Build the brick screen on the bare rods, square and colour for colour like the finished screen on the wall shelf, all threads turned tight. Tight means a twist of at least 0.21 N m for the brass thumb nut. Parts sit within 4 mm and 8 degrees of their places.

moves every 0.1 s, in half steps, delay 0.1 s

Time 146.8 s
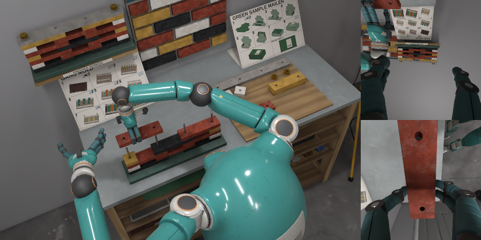C550 R421799480501600498540498408049t500467645i512534646m488534646e494750488 L390743436473525593404500472126t500575645i512426647m488426647e437746315

R500518500
R500520500
R501524498e502504505
R502528501
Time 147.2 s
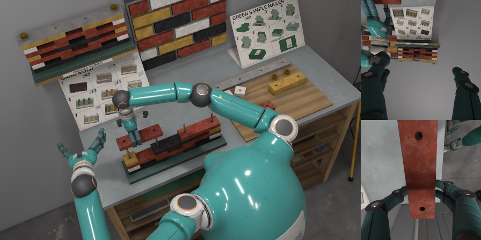C550 R421803480501600498540497408049t500467645i512534646m488534646e494752489 L390743436473525593404500472126t500575645i512426647m488426647e437746315

R501534503
R500546500
R500558500
R500566500
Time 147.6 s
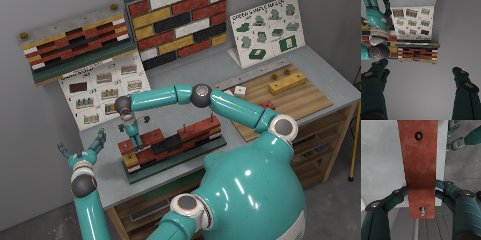C550 R421812480501600498540497408049t500467645i512534646m488534646e494755491 L390743436473525593404500472126t500575645i512426647m488426647e437746315

R500560500
R500546500
R500532500e498510504
R503520499
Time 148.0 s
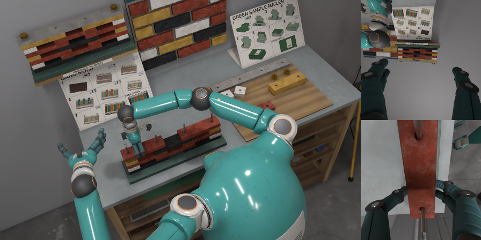C550 R421824480501600498540497408049t500467645i512534646m488534646e494761494 L390743436473525593404500472126t500575645i512426647m488426647e437746315

R500508500
hold
hold
hold
